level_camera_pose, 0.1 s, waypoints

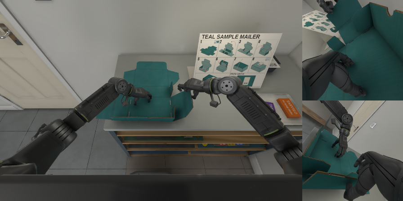R 162 523 373, -23 96 14, -83 -27 48, 28, tips 11 10 92, 13 66 92, 5 37 63, -8 35 56, -18 32 50. L -49 632 394, 1 100 1, -95 2 -31, 68, tips 13 2 104, 17 -75 106, 3 -81 105, -11 -81 102, -23 -80 90. Base. Head 0 57. Camera 646, 0 84 54, 100 0 0
R541631343477596514417473548028t500500500i500500500m500500500r500500500l500500500 L488658349501600501405502469068t500500500i500500500m500500500r500500500l500500500 B500500500 E500500

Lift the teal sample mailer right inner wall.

R534626343477597512416474547025t505505498i500499499r500499499 L488661348500600499405500469069t500498500i500497500m501500501l500499500 E503499
